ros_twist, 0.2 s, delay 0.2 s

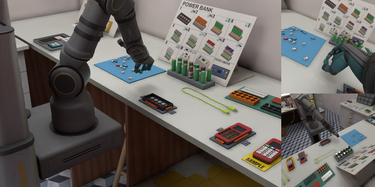R 458 161 66, 0 47 -89, 100 -5 -2, 0, tips 15 29 91, 16 46 93, 6 36 58. Base. Camera -417 -909 640, 57 70 -44, 77 -63 0

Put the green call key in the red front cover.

twist: {linear: {x: 0.007, y: -0.233, z: -0.002}, angular: {x: -0.05, y: 0.05, z: -0.04}}
gripper: {position: 0.000}
thumb: {thumb_x: 0.000, thumb_y: 0.000, thumb_z: 0.000}
index: {index_x: 0.000, index_y: 0.000, index_z: 0.000}
middle: {middle_x: 0.000, middle_y: 0.000, middle_z: 0.000}
cmd_vel: {linear: {x: 0.000, y: 0.000}, angular: {z: 0.00}}
